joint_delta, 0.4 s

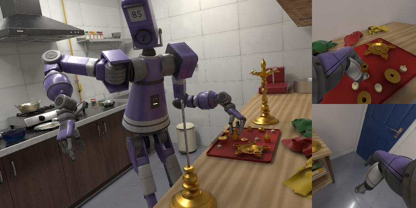R joints 78 134 -105 136 35 -18 80, 202 -456 172, 15 21 -97, 82 -57 0, 52, tips 15 1 124, 15 93 125, 7 43 75, -10 40 66. L joints -22 14 41 122 62 -62 -5, 254 361 47, 14 -41 -90, -96 -30 -1, 9, tips 15 -29 124, 16 -62 125, 7 -44 65, -10 -41 58. Torso joints 502. Base. Camera 1151 -591 505, -86 46 -19, 49 86 -12

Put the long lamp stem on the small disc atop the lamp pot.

R500500500500500500500499t500501501i500500500m500500500r500500500 L492536538584509440590491t503465484i507535482m500500497r500499498 B500500500
